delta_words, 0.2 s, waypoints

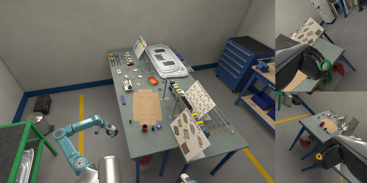R 319 1218 336, 0 100 0, -26 0 97, 18, tips 15 28 124, 24 62 125, 6 61 125. L -223 1222 731, 1 100 0, -100 1 -4, 37, tips 15 -20 124, 24 -71 126, 6 -71 125. Base. Camera 1466, 0 69 73, 100 0 0

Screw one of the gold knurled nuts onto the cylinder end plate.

R right 0 close 15t501508498i499495498m500498499 L right 0 tipaway 0 close 15t500496499i500503500m500501500 B507528485
